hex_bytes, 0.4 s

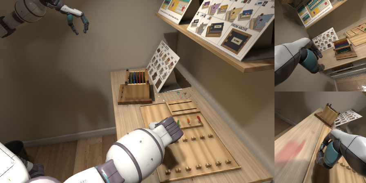R 53 701 607, -2 100 7, -13 -7 99, 1, tips 24 41 133, 27 72 135, 9 54 83. L -386 283 1200, 10 99 4, -94 11 -33, 30, tips 21 -33 153, 30 -83 155, 6 -83 155. Base. Camera 746, -3 54 84, 100 5 0

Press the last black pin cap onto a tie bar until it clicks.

789D1766C8027E8A30FFC8068177F88057E77F080080E7EF800800800800800800BFD800800800800800800800800800800800800
